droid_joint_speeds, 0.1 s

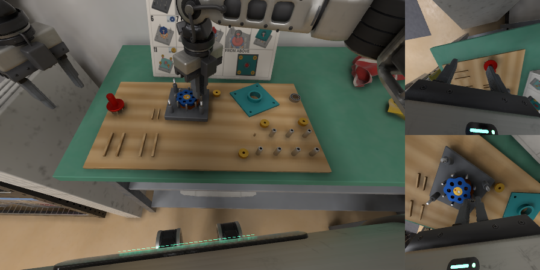R joints 92 18 -93 84 -89 88 -149, 472 -38 69, 0 -1 -100, 58 -81 1, 15. L joints 103 58 -97 103 98 -93 103, 438 276 127, 0 1 -100, 85 -53 0, 67. Torso joints 378. Base. Head -6 56. Camera 111 -8 389, 56 -6 -83, -11 -99 0

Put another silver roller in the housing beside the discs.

[0.21, 0.19, 0.13, 0.31, 0.17, 0.21, 0.12, 0.87, 0.00, 0.00, 0.00, 0.00, 0.00, 0.00, 0.00, 0.39, 0.000, 0.000, 0.000, 0.00, 0.00, 0.00]
